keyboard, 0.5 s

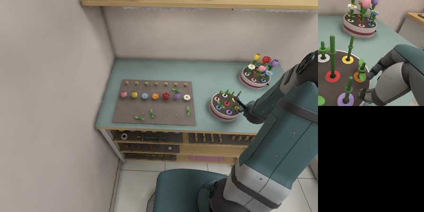R 428 693 456, -19 91 36, 88 0 48, 13, tips 15 27 124, 16 66 125, 7 44 74. Camera 790, 0 82 57, 100 0 0

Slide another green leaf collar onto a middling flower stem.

> a1 r24 q1
